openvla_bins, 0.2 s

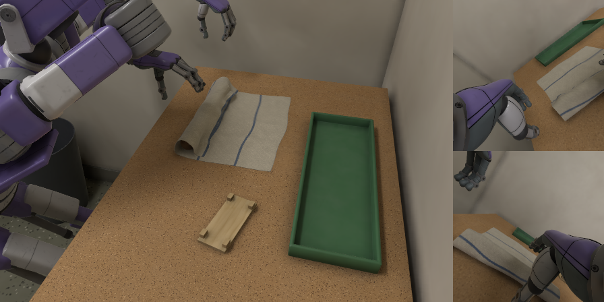R -117 -160 1028, 42 78 47, 87 -19 -46, 96, tips 15 -12 123, 21 106 124, 4 106 125, -12 107 122. L -33 -342 1156, 1 78 62, -96 -17 22, 42, tips 15 -18 125, 21 -75 125, 4 -75 125, -13 -76 121. Camera 604, 0 -78 -62

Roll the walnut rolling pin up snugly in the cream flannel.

127 128 130 129 129 127 255 128 128 128 128 128 128 128 128 128 128 128 128 127 126 129 128 128 128 113 128 128 128 128 128 128 128 128 128 128 128 128
